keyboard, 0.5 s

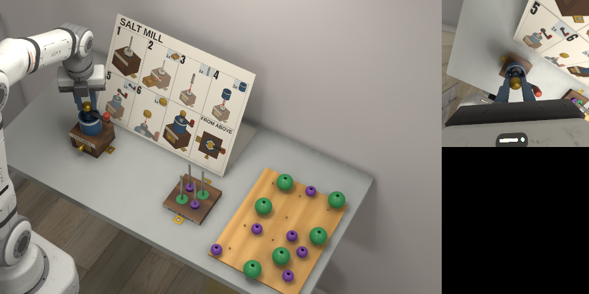R -310 1410 1214, 0 100 0, 100 0 8, 24. Base. Camera 1563, 2 79 61, 100 -2 0

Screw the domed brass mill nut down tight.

> q23 z15
